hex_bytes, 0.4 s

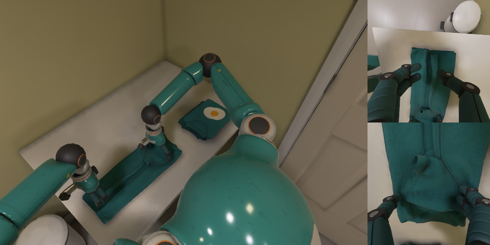R -106 842 569, 3 100 -2, -77 4 64, 111, tips 0 -63 146, 12 66 146, -12 63 147. L -297 756 338, -1 100 0, -77 -1 63, 30, tips 0 24 146, 12 -23 146, -12 -23 147. Base. Camera 1646, 0 75 66, 100 -1 0

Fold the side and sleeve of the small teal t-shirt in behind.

7FF7FE79180080080046280087C81680079D81680079E8117B682B7EB8007FE8A3C34800800800800800800800800800800800800
